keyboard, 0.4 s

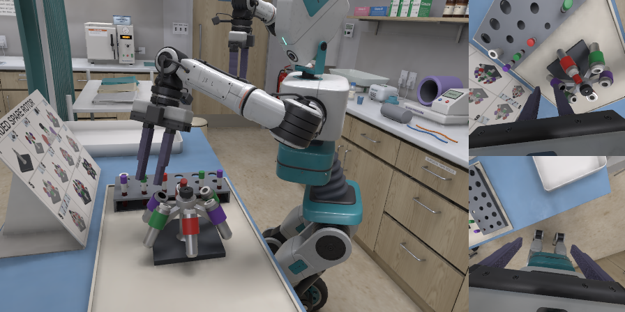R 24 205 1198, 0 100 0, 26 0 97, 128. L -172 345 712, -16 94 -29, 95 7 -31, 34. Base. Camera 486, 2 37 93, 100 -6 0

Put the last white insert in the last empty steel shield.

L> a29 f1 w37 i6 q12
